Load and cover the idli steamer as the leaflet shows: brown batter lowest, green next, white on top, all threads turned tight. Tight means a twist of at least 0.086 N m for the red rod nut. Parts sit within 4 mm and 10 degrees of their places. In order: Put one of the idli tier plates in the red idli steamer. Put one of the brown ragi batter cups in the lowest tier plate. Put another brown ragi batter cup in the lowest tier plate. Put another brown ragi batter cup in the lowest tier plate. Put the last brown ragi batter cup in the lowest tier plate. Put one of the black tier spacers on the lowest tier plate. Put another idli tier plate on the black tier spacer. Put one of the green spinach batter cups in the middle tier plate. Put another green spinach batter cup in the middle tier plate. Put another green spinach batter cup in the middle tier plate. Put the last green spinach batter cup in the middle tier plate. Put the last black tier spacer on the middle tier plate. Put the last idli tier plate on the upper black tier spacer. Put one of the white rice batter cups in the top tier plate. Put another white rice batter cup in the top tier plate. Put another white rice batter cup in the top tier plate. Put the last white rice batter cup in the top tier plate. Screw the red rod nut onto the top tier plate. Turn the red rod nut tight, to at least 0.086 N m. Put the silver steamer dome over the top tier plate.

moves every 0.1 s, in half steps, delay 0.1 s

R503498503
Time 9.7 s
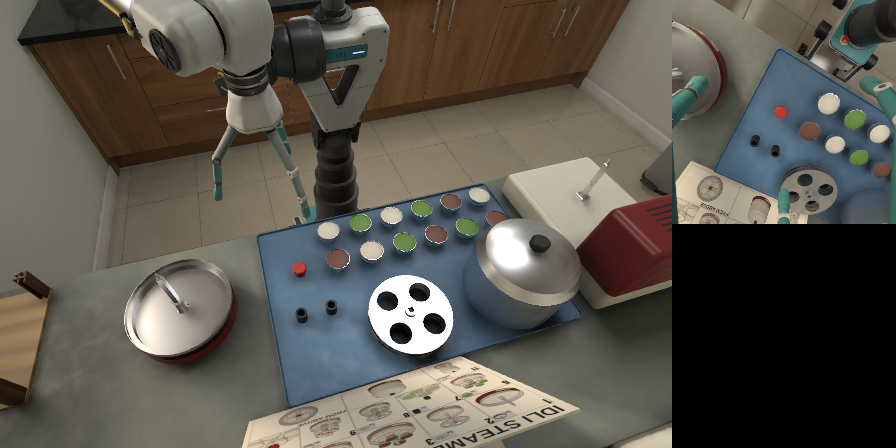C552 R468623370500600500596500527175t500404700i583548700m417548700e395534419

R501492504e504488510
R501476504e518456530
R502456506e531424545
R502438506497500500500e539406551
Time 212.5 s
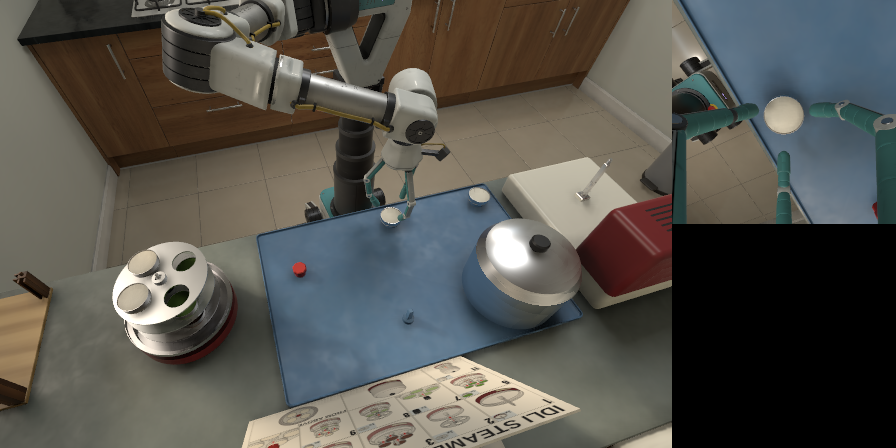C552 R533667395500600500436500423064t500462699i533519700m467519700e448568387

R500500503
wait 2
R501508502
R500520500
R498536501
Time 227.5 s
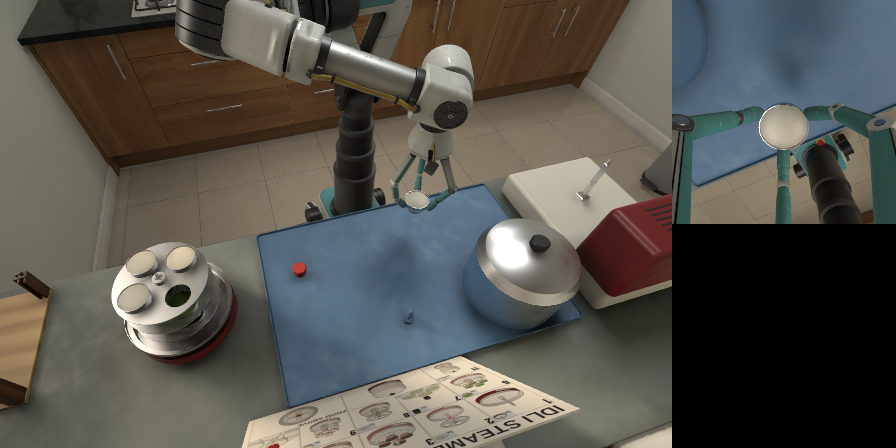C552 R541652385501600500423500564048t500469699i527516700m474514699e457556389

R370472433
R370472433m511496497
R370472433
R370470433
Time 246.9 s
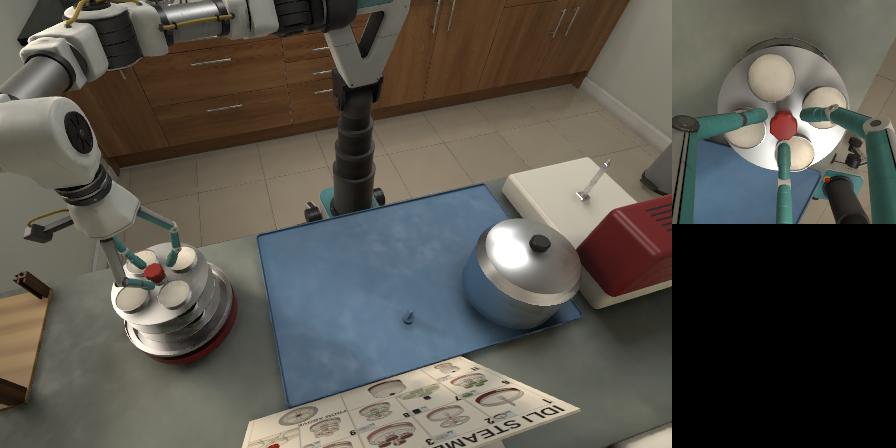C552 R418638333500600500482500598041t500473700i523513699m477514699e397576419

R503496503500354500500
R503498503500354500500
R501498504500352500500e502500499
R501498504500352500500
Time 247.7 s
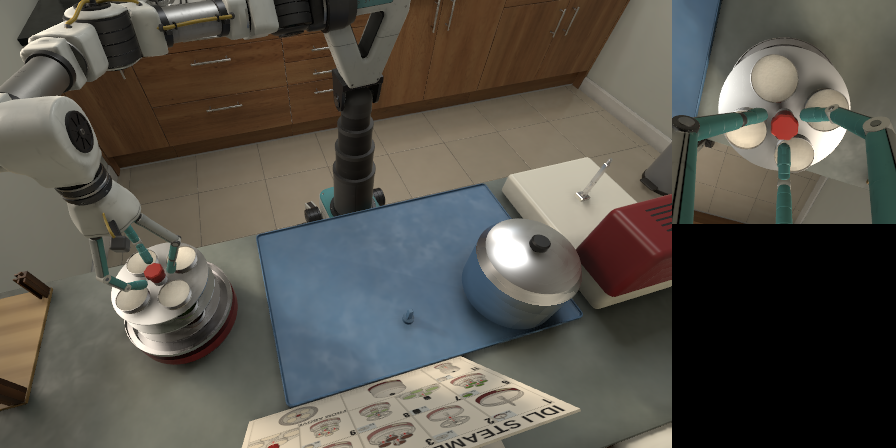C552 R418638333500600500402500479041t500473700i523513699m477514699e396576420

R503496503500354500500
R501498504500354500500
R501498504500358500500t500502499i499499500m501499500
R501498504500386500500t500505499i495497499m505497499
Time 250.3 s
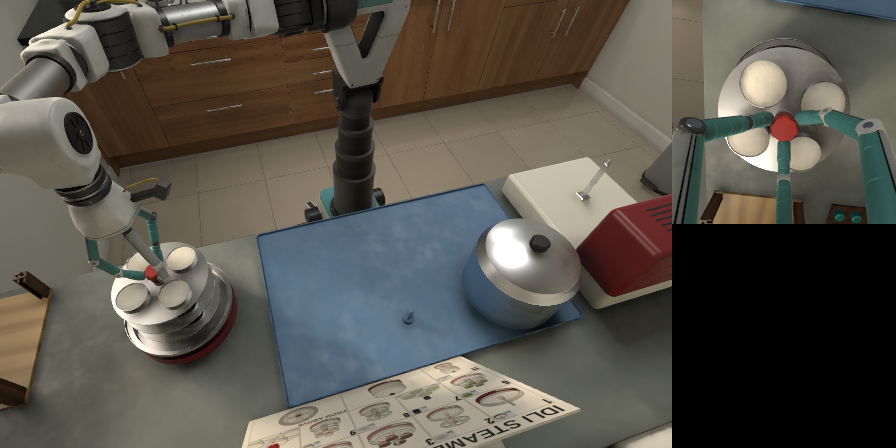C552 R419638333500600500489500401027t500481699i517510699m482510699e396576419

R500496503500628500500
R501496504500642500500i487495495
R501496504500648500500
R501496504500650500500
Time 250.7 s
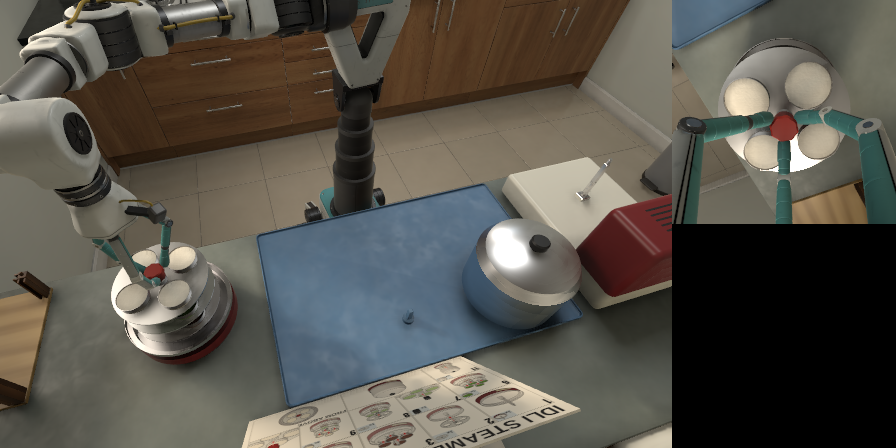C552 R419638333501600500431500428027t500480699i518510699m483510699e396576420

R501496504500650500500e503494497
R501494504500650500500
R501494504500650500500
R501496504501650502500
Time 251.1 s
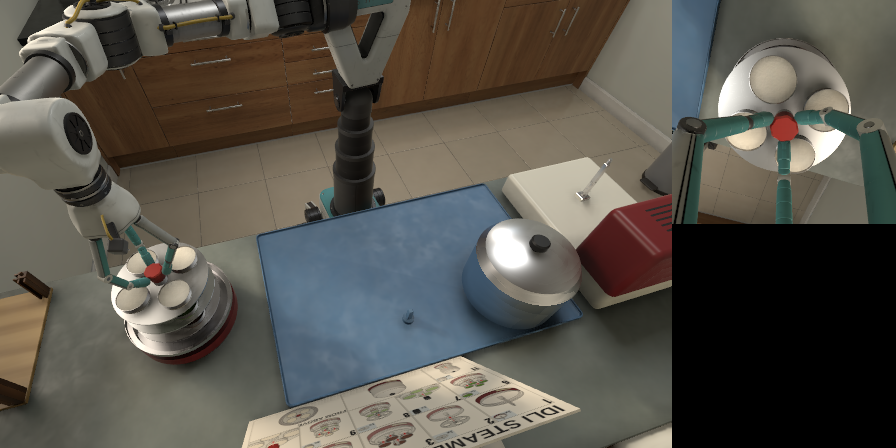C552 R419638333501600500400501501027t500481699i518510699m483510699e396575420

R501494504501650502500
R501494504500650503500
R500494506498650501500
R500494506498650501500e502498499
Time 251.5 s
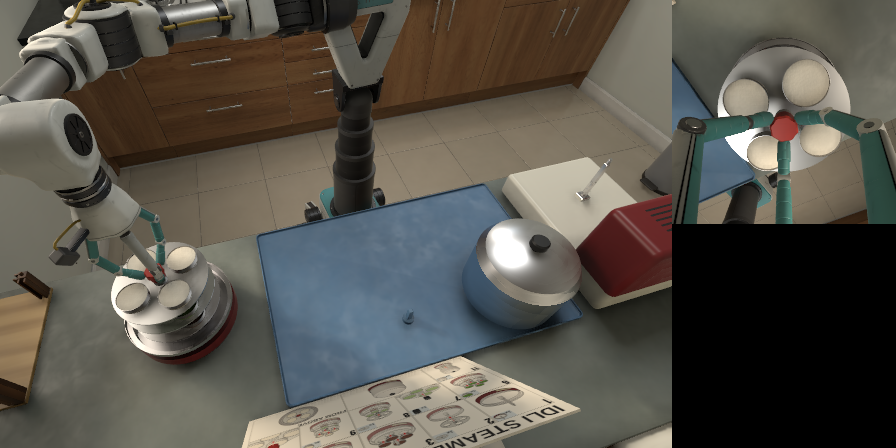C552 R418638333500600500432500574027t500480699i517510699m482510699e397575419

R500494506500650500500
R501494504500650500500
R501494504500652500500
R501494504500652500500
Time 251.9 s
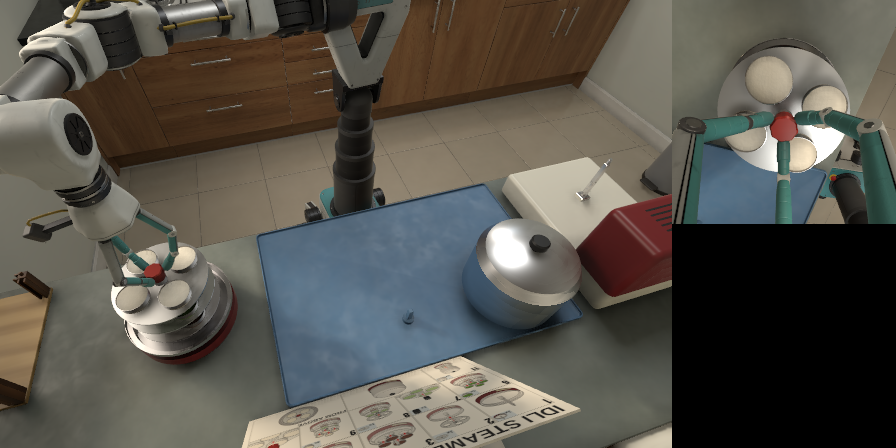C552 R418638333500600500508500600027t500480699i517510699m482510699e397575420

R501494504500650500500e503498497
R501494504500650500500
R501494504500650500500
R503494503500650500500
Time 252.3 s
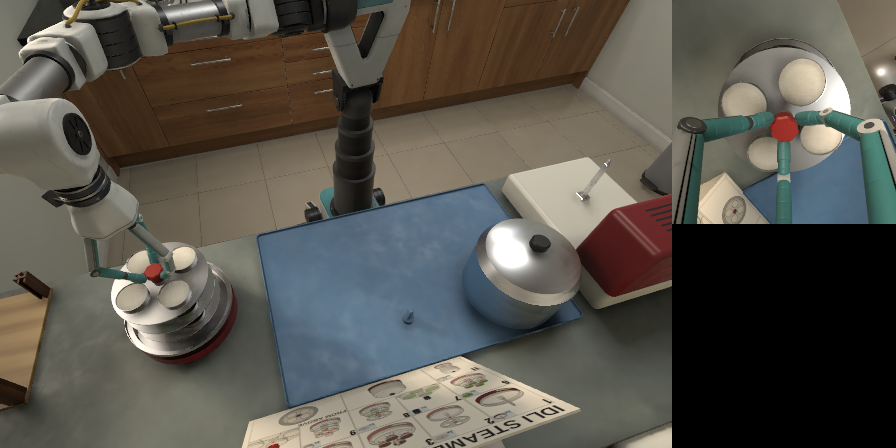C552 R418638333500600500578500562027t500481699i517510699m482510699e396575420

R503494503500650500500e505496496
R503494503500650500500i488494497m513493496
R503494503500650500500
R503494503500650500500
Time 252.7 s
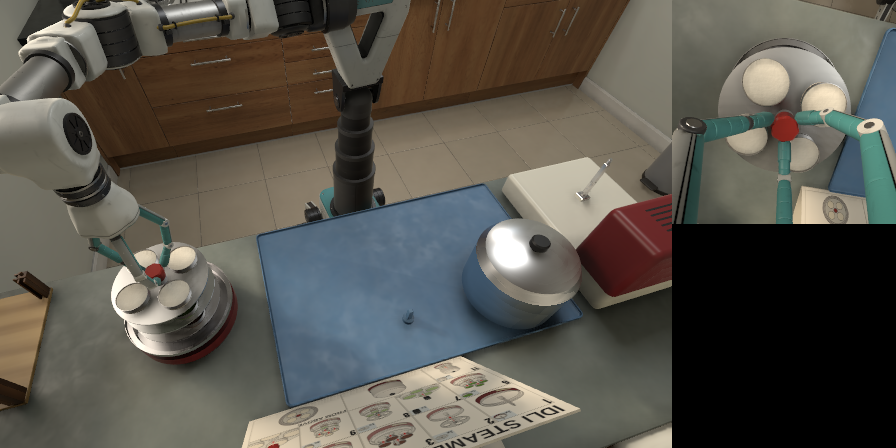C552 R418638333500600500599500486027t500481699i518511699m483511699e396575420

R503494503500650500500i486494496
R503494503500644500500e503498497
R503494503500606500500
R501494504500562500500
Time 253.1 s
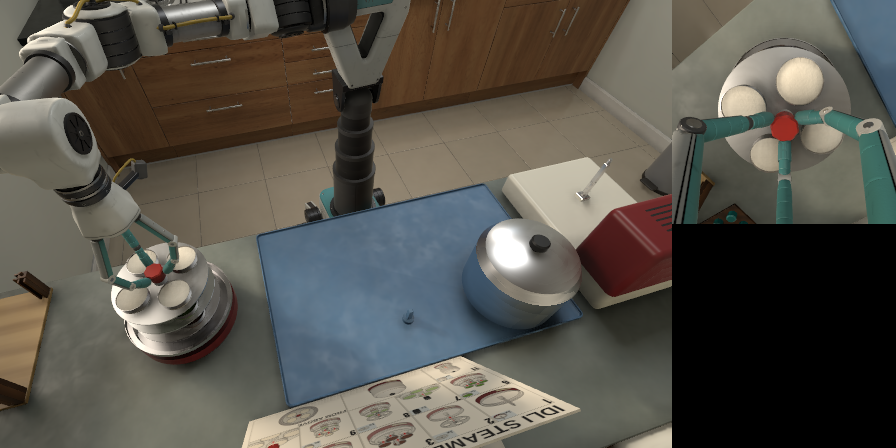C552 R418638333500600500559500419027t500481699i518510700m483511699e396575420

hold
hold
hold
hold
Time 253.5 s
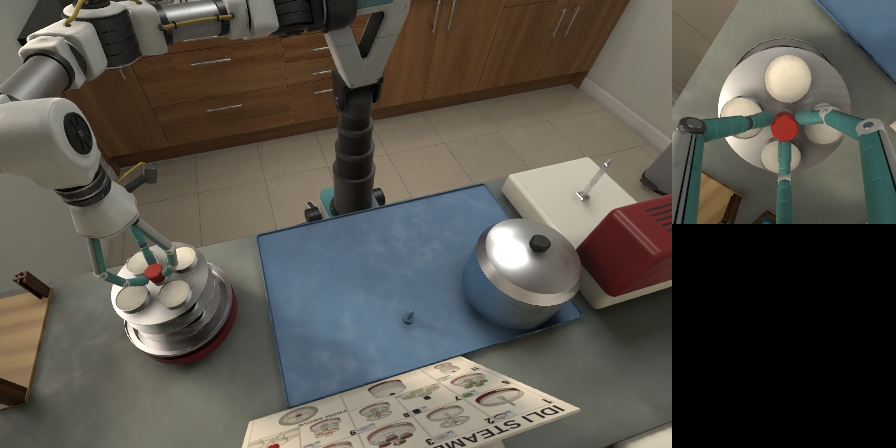C552 R418638333500600500543500410027t500481699i518510700m483511699e396575420

R503494503500498500500t500506499i489496497m509494497
R503494503500488500500t500502500i496499499m503498499
R503494503500452500500t500499500i501500500m499500500
R501494504500410500500i501501500m499501500
R500496503500376500500t500499499i502501500m499501500
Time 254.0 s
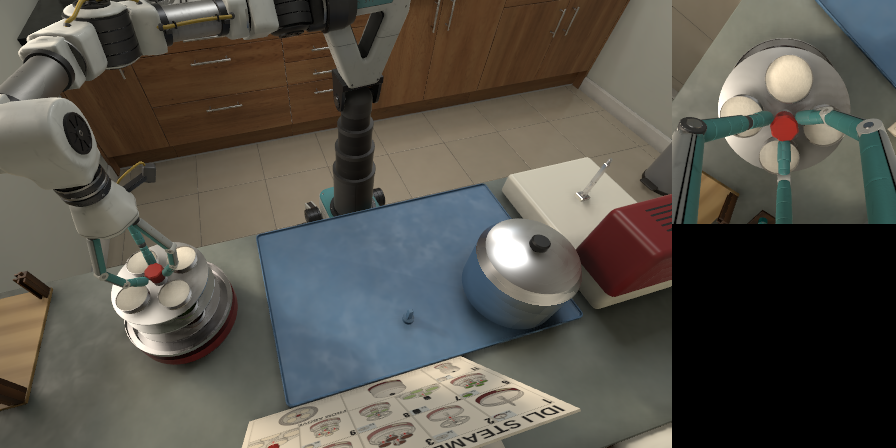C552 R418638333500600500550500413029t500480700i518511700m482511700e396575420

R501496504500362500500t500498500i502501500m499502500e503500497
R501498504500356500500t500495500i504502500m496503500
R503498503498354501500m496502500
R503498503498352501500t500497500
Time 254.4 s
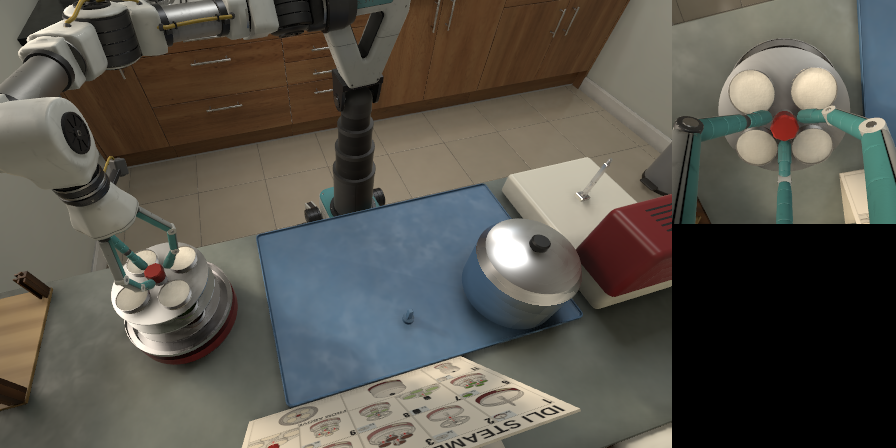C552 R418638333501600500594500465035t500477699i521512700m480513700e397575420

R501498504500352500500e503498497
R501498504500352500500
R501496504500354500500
R503496503500354500500
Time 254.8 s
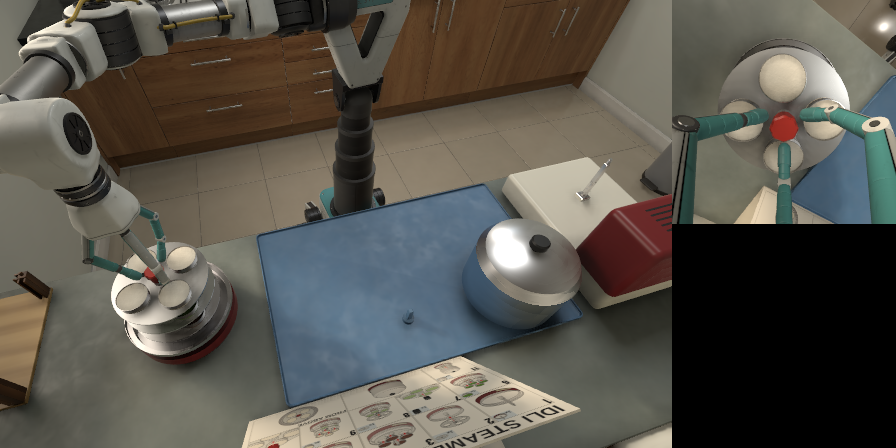C552 R418638333500600500590500543041t500474699i523513700m477514700e397575419

R503496503500354500500
R503496503500352500500
R501496504500352500500e501498502
R501496504500352500500
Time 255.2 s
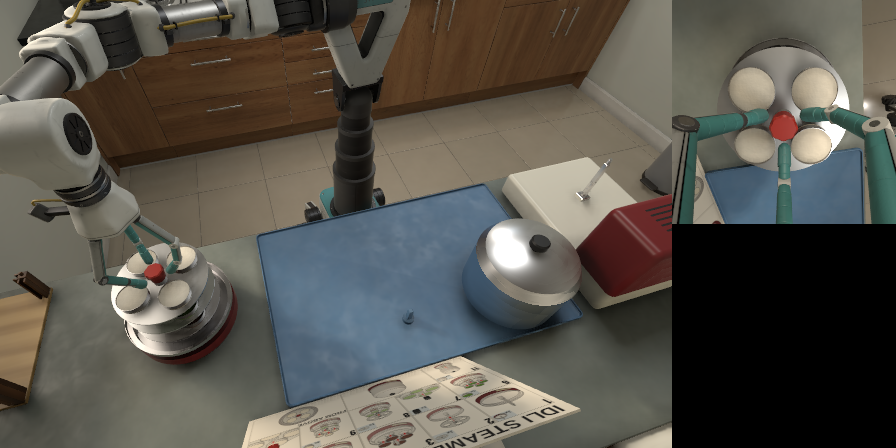C552 R418638333500600501532499595041t500474699i523513700m477514700e397576419

R501496504499352498500
R503496503499354498500
R500498503500354500500
R500498503500354500500
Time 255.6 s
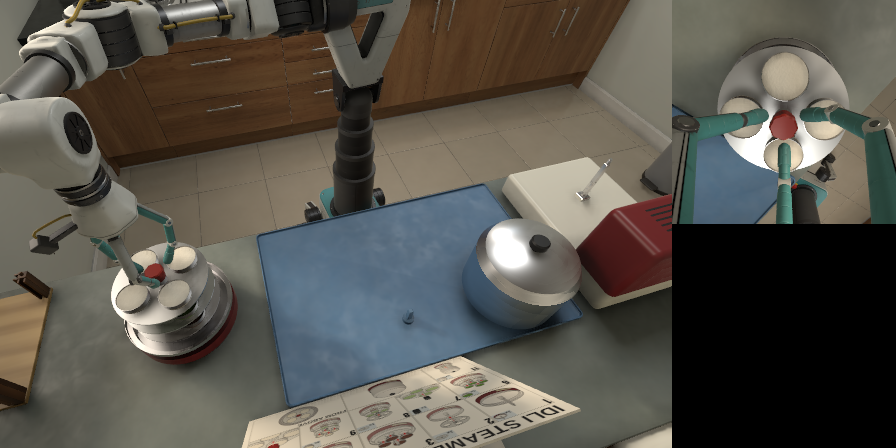C552 R418638333500600500454500589041t500474699i523513700m477514700e397575419

R501498504500352500500e502500499
R503496503499352498500
R503496503499352498500
R501496504500354500500
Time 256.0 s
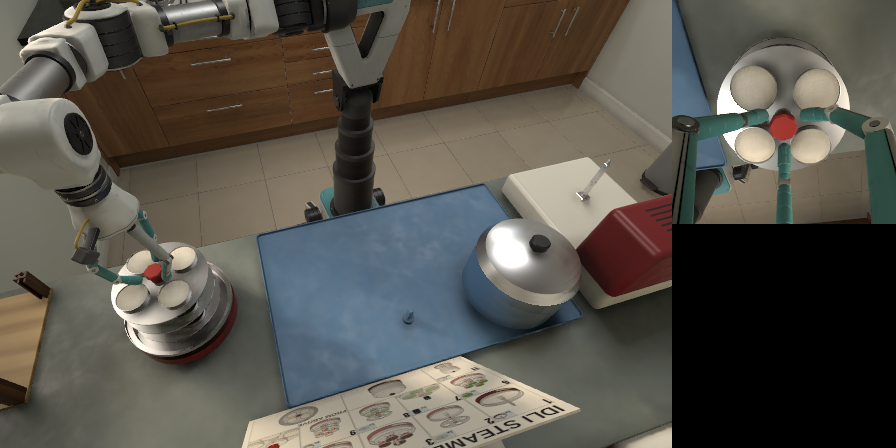C552 R418638333500600500404500528041t500474699i523513700m477514700e397576419

R501498504500354500500
R501496504500354500500e503498497
R501496504500352500500
R503496503500352500500
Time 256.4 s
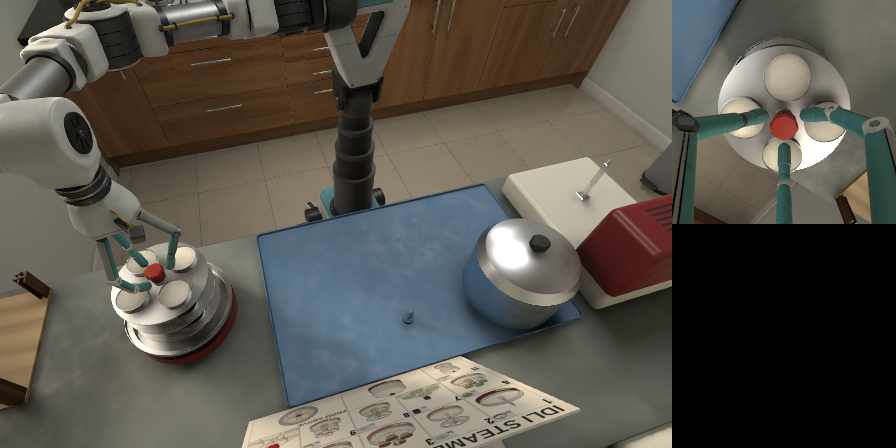C552 R418638333500600500413500451041t500474699i523513700m477514700e396576420

R503496503500358500500i499499499m501499499
R503498503500386500500t500504499i493496498m506496498
R500498503500420500500t500501500i499500500m501499500
R501498504500456500500t500503499i496498499m504498499
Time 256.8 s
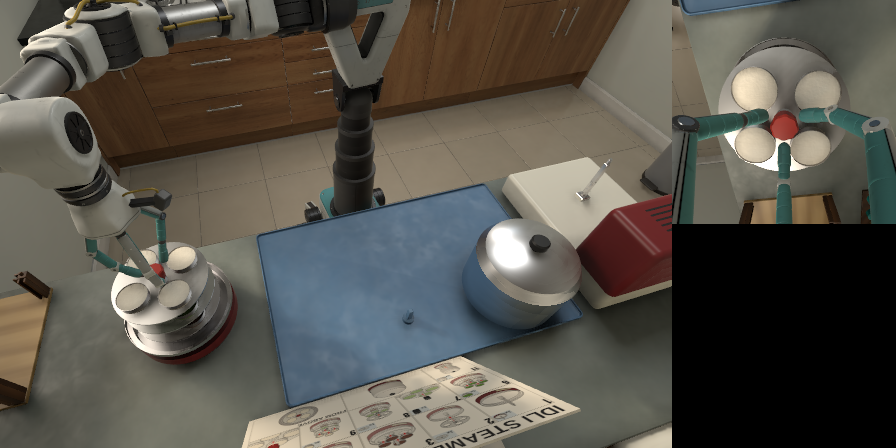C552 R418638333500600500471500404037t500475699i521512699m479513699e396576419

Rt500498501i503501501m498501501
R503498503500492500500m498501501
Rt500500501i502501501m500500501
Rt500505500m504498500
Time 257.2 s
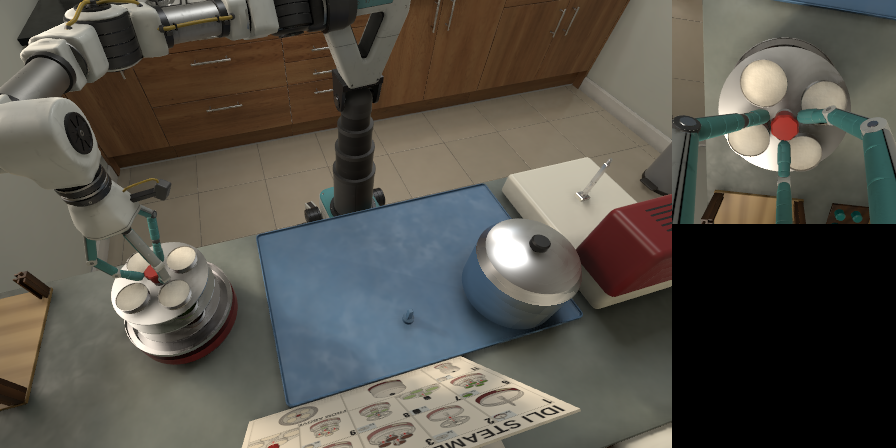C552 R418638333500600500490500401036t500475699i521512699m479512699e396576419

Ri499500500
R501496504t500505500m504498500
Rt500501500i498499500m501499500
Rt500504498i493496498m506496498
Ri494496498m505496498
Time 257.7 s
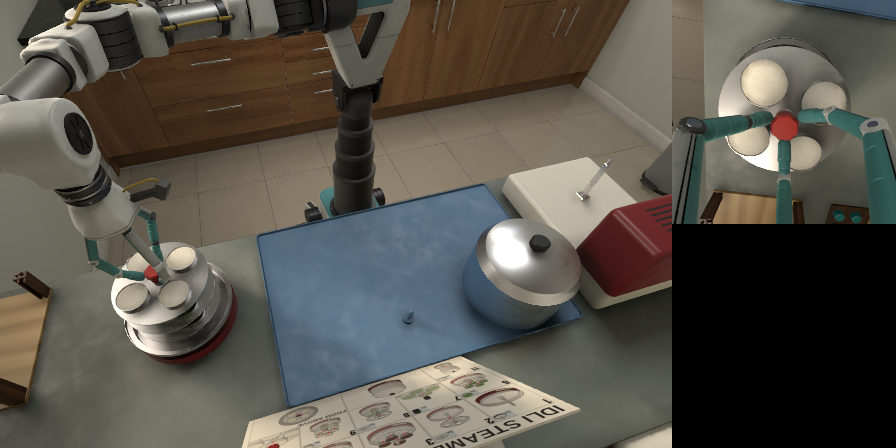C552 R418638333500600500490500400031t500479700i520512700m482511700e397576419

Rt500505499i495497498m506496498
Rt500506499i494497498m507496498
Rt500507499i493496498m508495498
Ri492496498m509494497
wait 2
R503496503500542500500
R503496503500586500500e503498497
R503496503500620500500
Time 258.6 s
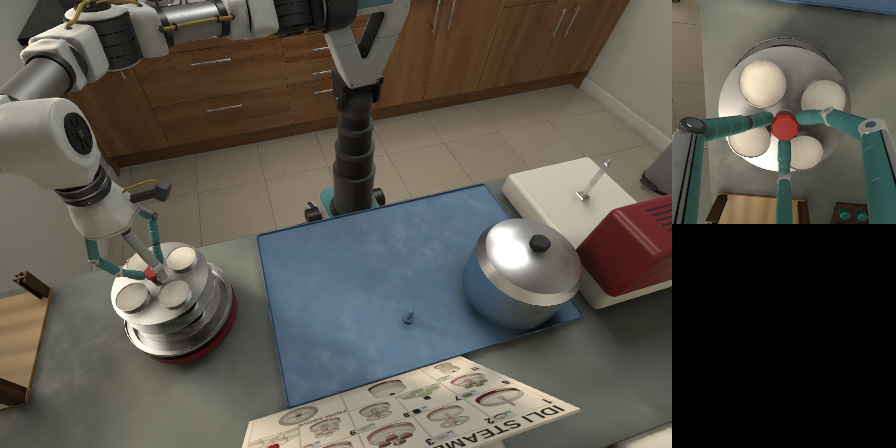C552 R418638333500600500480500402028t500480699i519511699m483510699e396576419

R503496503500634500500
R503496503498638501500t500508498i491496498m510493497
R500496503498640501500t500509497i490495497m511492496e502498499
R500496503498640501500t500510497i489494497m512492496
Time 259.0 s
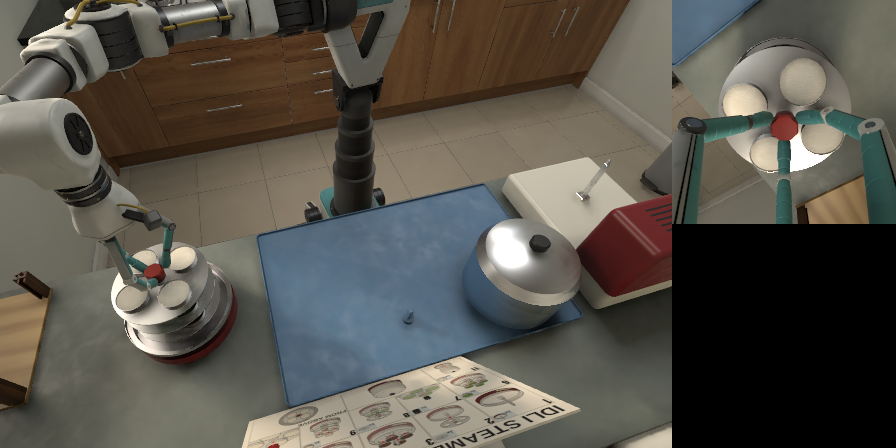C552 R418638333500600500421500439028t500480699i518511699m483510699e397576419

R500496503500640500500
R500496503500640500500
R501496504500640500500i490495497e503496497
R501496504498640501500
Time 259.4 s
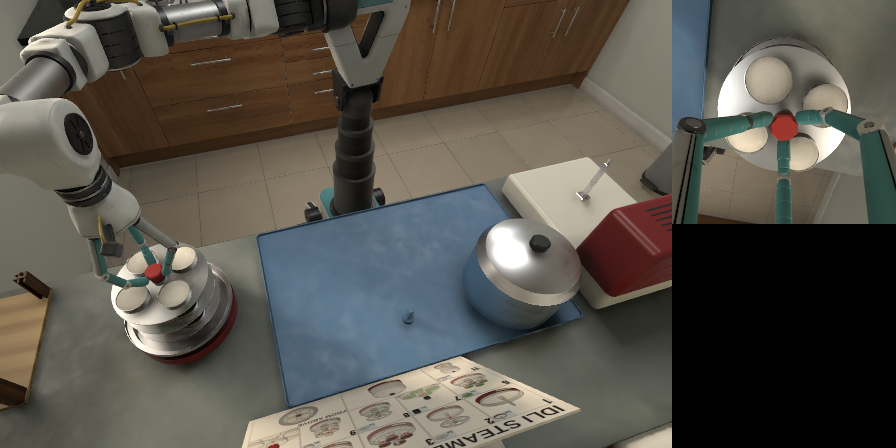C552 R418638333500600500401500510027t500480699i518510699m483509699e397576419

R501496504498640501500
R500496503498640501500
R500496503500640500500
R500496503500640500500
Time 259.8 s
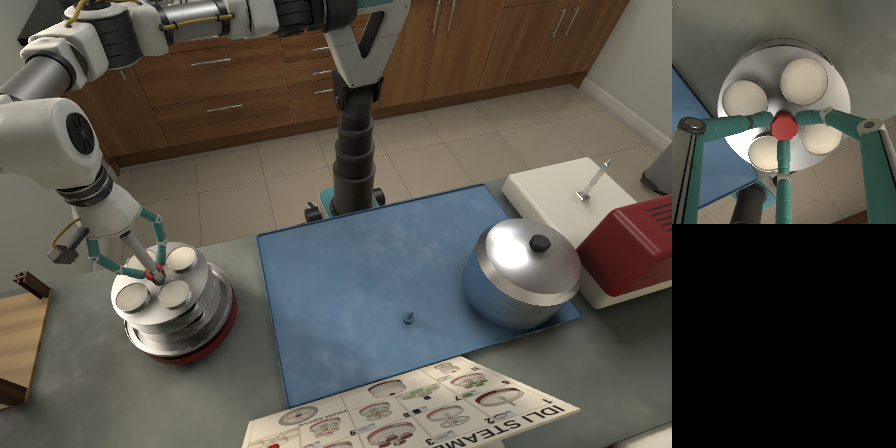C552 R419638333500600500435500576027t500480699i518510699m483509699e396576420

R500496503500640500500e505496496
R501496504500642500500
R501496504500642500500
R501496504500640500500
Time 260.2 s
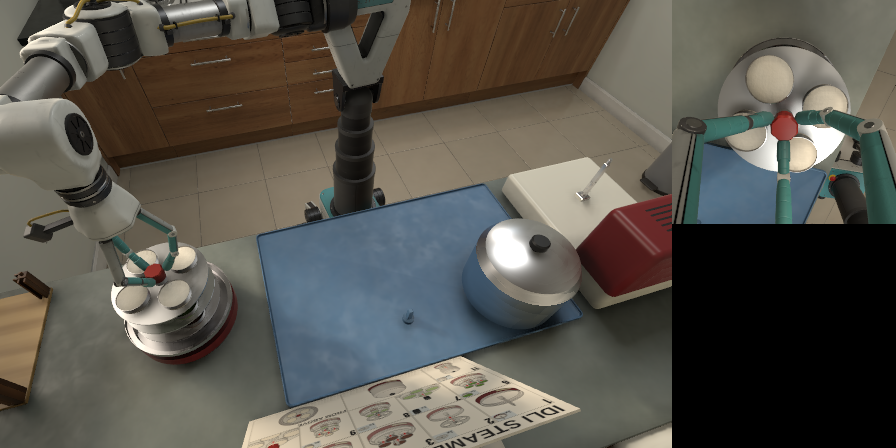C552 R419638333500600500506500600027t500480699i518511699m483510699e397575419

R500496506500640500500
R500496506500640500500e502498499
R501496504500640500500
R501496504500640500500
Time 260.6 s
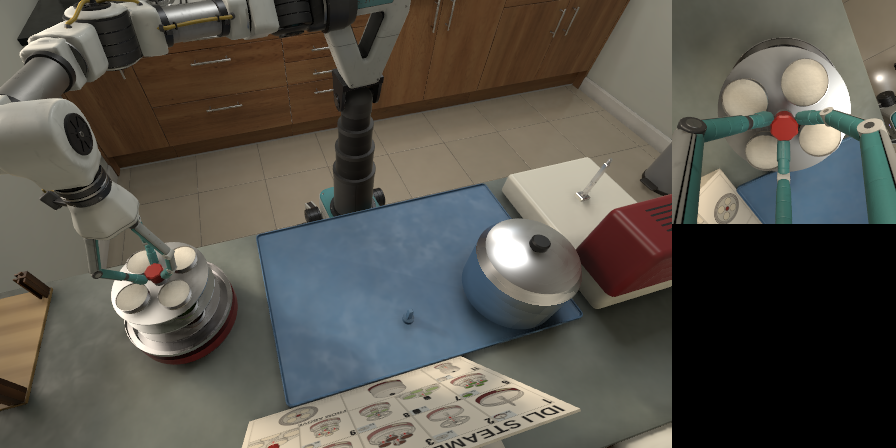C552 R418638333500600500574500568027t500480699i517511699m483510699e396576420

R501496504501640502500
R501496504501640502500
R501496504500640500500e503498497
R501494504500640500500
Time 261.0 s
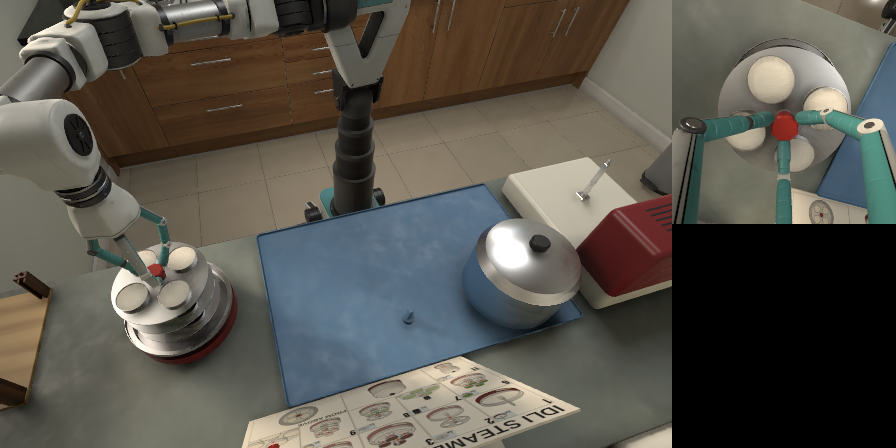C552 R418639333500600500600500498027t500481699i518511699m483510699e397575419

R501494504500642500500
R501494504500642500500
R503496503500634500500
R501496504500598500500m513491495
